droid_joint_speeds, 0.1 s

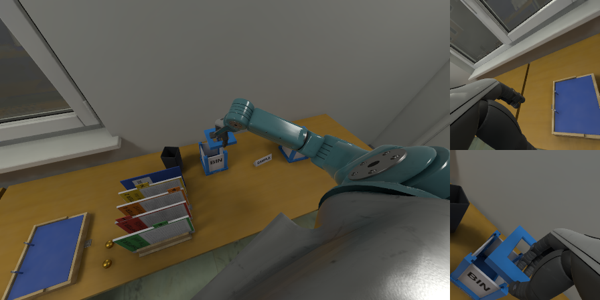R joints 29 50 -25 114 28 -84 51, 498 -343 192, 0 0 -100, 95 -31 0, 18, tips 16 28 124, 21 62 125, 4 61 125. L joints 20 42 5 129 31 -105 35, 438 375 272, 0 0 -100, -95 -31 0, 96, tips 15 12 123, 21 -106 124, 4 -106 125. Torso joints 339. Base. Head -39 47. Camera 120 -49 655, 53 -43 -73, -63 -78 0

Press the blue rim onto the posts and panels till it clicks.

[0.00, 0.00, 0.00, 0.01, 0.00, -0.01, 0.01, 0.97, 0.000, 0.000, 0.000, 0.000, 0.000, 0.000, 0.000, 0.000, 0.000, -0.01, 0.00, 0.01, 0.01, 0.01, 0.00, 0.00, 0.00, 0.000, 0.000, 0.000, 0.000, 0.000, 0.000, 0.000, 0.000, 0.000, 0.000, 0.032, 0.094, 0.00, 0.00, 0.00]
